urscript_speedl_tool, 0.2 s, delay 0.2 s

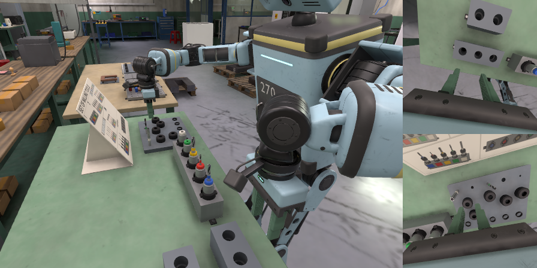R -221 420 945, 1 100 0, -30 0 95, 25. L 122 355 309, 0 100 0, -31 0 95, 46. Base. Camera 1413, 0 48 88, 100 -1 0

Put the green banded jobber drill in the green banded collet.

speedl(in_tool([0.035, 0.110, 0.048, 0.01, 0.00, -0.02]), a=5) # right
rq_move(197) # right
speedl(in_tool([0.000, 0.000, 0.000, 0.00, 0.00, 0.00]), a=5) # left
rq_move(148) # left
set_base([0.000, 0.000, 0.00])
